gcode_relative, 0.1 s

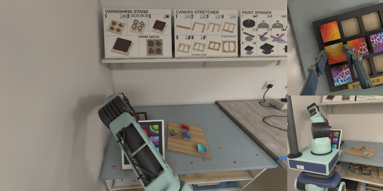R 715 206 929, 33 -7 -94, -3 -100 7, 51. Base. Camera 10 127 1585, 85 -8 -52, -9 -100 0

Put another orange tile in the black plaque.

G91 G1 X-1.5 Y1.1 Z0.1 A0.0 B0.0 C0.0 S41.0
